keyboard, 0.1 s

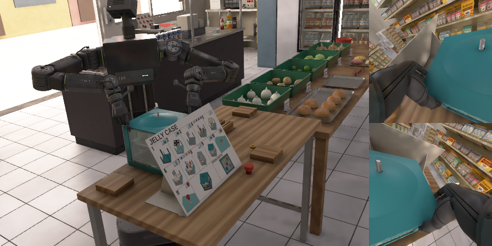R -284 571 1440, 25 97 3, 17 -1 -99, 42, tips 9 2 104, 10 76 106, 5 38 53, -8 36 47, -18 35 43. L -30 570 1483, -26 96 -5, -17 0 99, 38, tips 8 -5 104, 10 -75 105, 6 -37 55, -8 -35 49, -18 -34 44. Base. Camera 763, -3 37 93, 100 8 0

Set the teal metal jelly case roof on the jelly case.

R> a3 r1 thumb -1 -2 0 index 0 2 0 L> d3 r1 thumb -1 3 0 index -1 -2 0 ring 0 0 1 little 0 0 1
